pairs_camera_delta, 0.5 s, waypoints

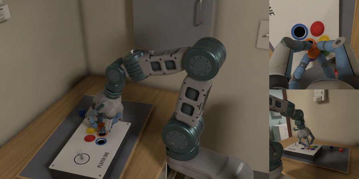R -123 130 1178, -28 73 62, -24 -68 69, 28, tips 0 -23 157, 23 0 157, 0 24 157, -24 0 157. Base. Camera 821, -4 -86 -51

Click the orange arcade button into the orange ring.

position x=+0 y=+6 z=+1 rotation rx=+0.0 ry=+0.5 rz=+0.0 grip=-15 thumb thumb_x=+0 thumb_y=+5 thumb_z=-2 index index_x=-8 index_y=+0 index_z=-3 middle middle_x=+0 middle_y=-8 middle_z=-3 ring ring_x=+8 ring_y=+0 ring_z=-4 | base forward=+0 left=+0 turn_left=+0.0
